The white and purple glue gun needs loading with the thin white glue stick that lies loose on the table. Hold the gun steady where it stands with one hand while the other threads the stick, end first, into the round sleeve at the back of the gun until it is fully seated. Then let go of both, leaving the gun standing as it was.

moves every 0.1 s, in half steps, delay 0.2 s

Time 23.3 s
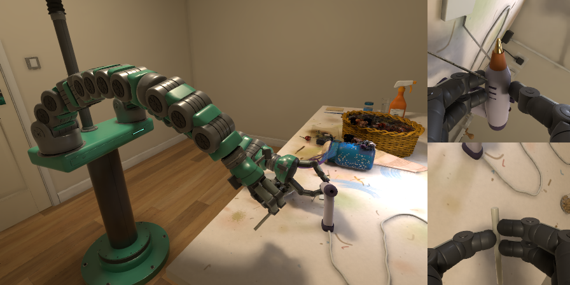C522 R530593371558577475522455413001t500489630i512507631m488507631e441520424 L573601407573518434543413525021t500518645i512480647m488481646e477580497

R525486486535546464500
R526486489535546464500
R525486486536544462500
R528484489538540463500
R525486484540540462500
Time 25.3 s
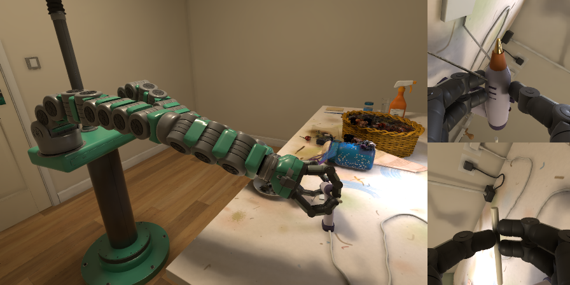C522 R561581361586534462455586474001t500489630i512507631m488507631e448548422 L573601408573518434543414525021t500518645i512480647m488481646e477580497

hold
L500500500
R500500500
R503502503
R506506508499498498500
R512510516
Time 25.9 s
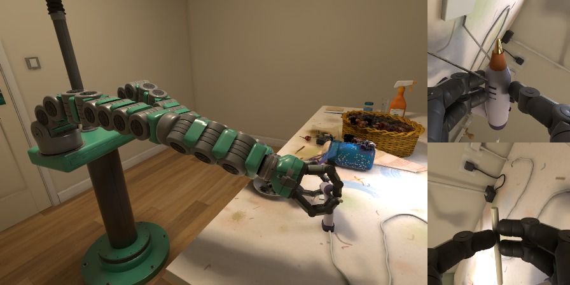C522 R561580361586534462455586474001t500489630i512507631m488507631e448549422 L573601407573518434543414525021t500518645i512480647m488481646e477580497

R514512517499498498500 L500500500
R515512519497496497500e504512501
R511516520e501506496
R509514519e500504500 L500500500i500521491
R508506517
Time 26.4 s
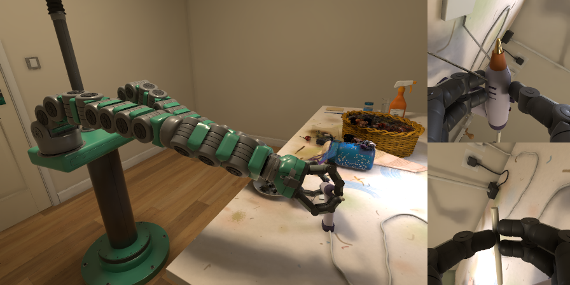C522 R564582365588531463458586472001t500489630i512507631m488507631e449552423 L573601407573518434543414525021t500518645i512480647m488481646e477580497

R504504509
R504504507 L500500500
R503504505500498500500
hold
hold
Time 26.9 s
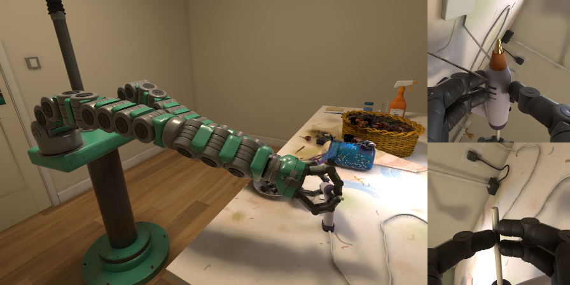C522 R566585368588531463458586471001t500489630i512507631m488507631e450552424 L573601407573518434543414525021t500518645i512480646m488481646e476580497

L500500500
hold
R499500502 L500500500
R501502502
R501504504
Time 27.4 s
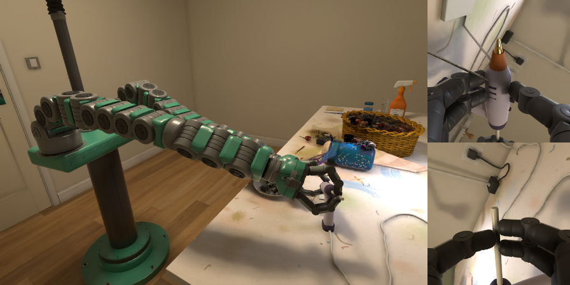C522 R566585369588531464458586471001t500489630i512507631m488507631e450552423 L573601408573518434543414525021t500518645i512480646m488481646e477580497

R502504507 L500500500
R501502504
R502504509
R502504507
R502504507
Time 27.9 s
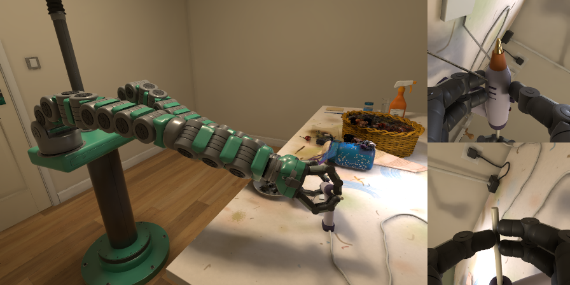C522 R566585370588530464458586471001t500489630i512507631m488507631e450552424 L573601408573518434543414525021t500518645i512480646m488481646e477580497

R502504507
hold
hold
hold
R499500502
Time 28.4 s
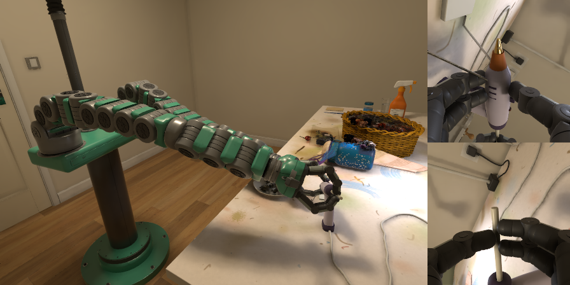C522 R567586372588531464458586471001t500489630i512507631m488507631e450552425 L573601407573518434543414525021t500518645i512480646m488481646e477580497

R500502506
R502504509
R504504509
R502502507
R502502507
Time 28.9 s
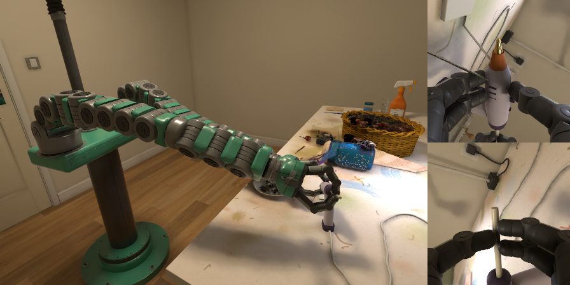C522 R567587373588531464458586471001t500489630i512507631m488507631e450551425 L573601408573518434543414525021t500518645i512480646m488481646e477580497

R502502507
R504504509
R503504511
R503506511t500515489i500488491m500489494
R503506511
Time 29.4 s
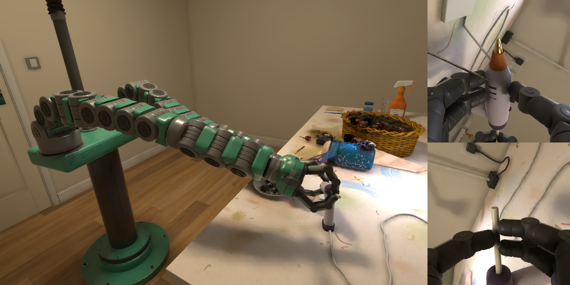C522 R567588375588530464458586471001t500489630i512507631m488507631e451551426 L573601408573518434543414525021t500518645i512480646m488481646e477580497

R503506511
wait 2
Rt500508495i500493496m500494497 Lt500489496i500511496m500509497
R500506508t500500499i500499500m500499500 Lt500501500i500501500m500501500
R497506510t500499500i500501500m500501500 L494502492i500499500m500499500
R495504509t500498500i500502500m500502500 L493500494t500501500i500498500m500498500e486468477
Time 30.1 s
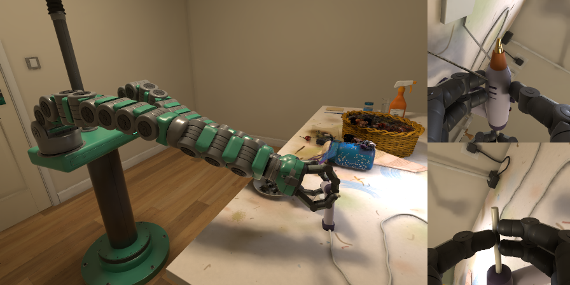C522 R568588375588530464459586471001t500489630i512507631m488507631e451551427 L574601408573518434543413525021t500518645i512480646m488481646e477580497

R491500508t500497500i500503500m500503500 L496498501t500501500i500498500m500497500
R484496506t500496500i500505500m500505500 L492494506t500501499i500497500m500496500
R473490513t500492500i500510500m500510500 L486500513t500508500i500491500m500491500
R461480514t500488500i500514500m500514500 L479490517t500514500i500486499m500488500
R451472519t500484500i500516500m500516500 L469480529i500489500
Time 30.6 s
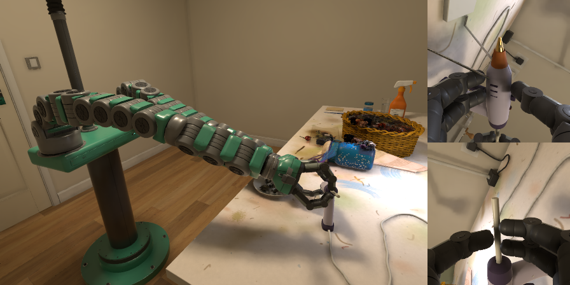C522 R566588378588531464458586471006t500486630i512509631m488509631e449548426 L572601408573518434543413525027t500522645i512477647m488478646e474574494

R448468522t500484503i500519503m500519503 L460470536t500508500i500494500m500493500
R446462522t500486507i500516506m500517506 L453458541i500499500
R441460523i500512506m500512506 L447452547
R441458525t500495504i500507504e446448528 L444446550
R446462522i500503502m500502502e452454530 L447446545
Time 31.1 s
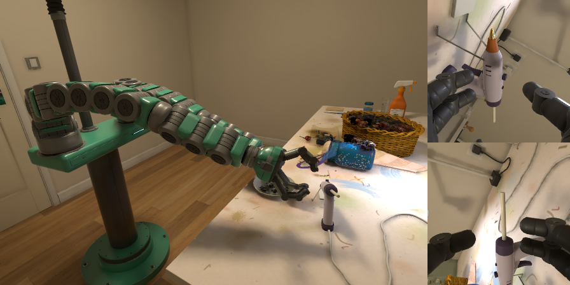C522 R553580383588530464458586471048t500466633i512531634m488531634e437535427 L564595416573517434543413525052t500535645i512465647m488466646e464557493

R455470520e457468527 L453452541
R471482513e471486515 L469472527
hold
R498500499 L501498502
hold
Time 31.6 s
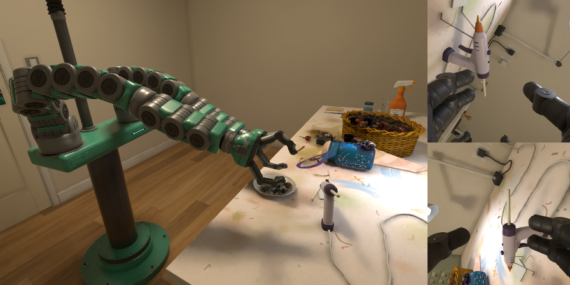C522 R541572388588530464458586471059t500461637i512538638m488538638e425525434 L551583427573517434544414526053t500536645i512466646m488466646e455539504

hold
hold
L500498500
hold
hold
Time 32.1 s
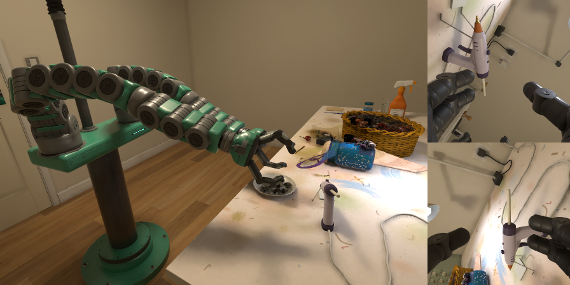C522 R540572388588530464458586471059t500461637i512538638m488537638e425526433 L551583427573518434543413525053t500536645i512466646m488466646e455539504

hold
hold
hold
hold
hold
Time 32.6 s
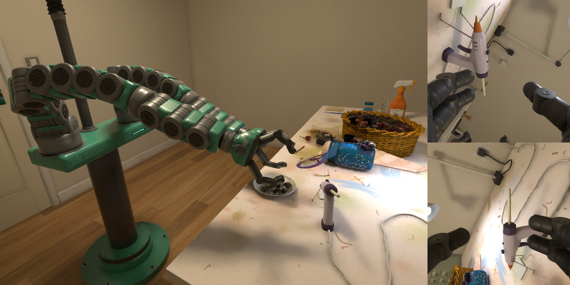C522 R540572388588530464458586471059t500461637i512538638m488537638e425526434 L551583427573518434543413525053t500536645i512466646m488466646e454539504

done
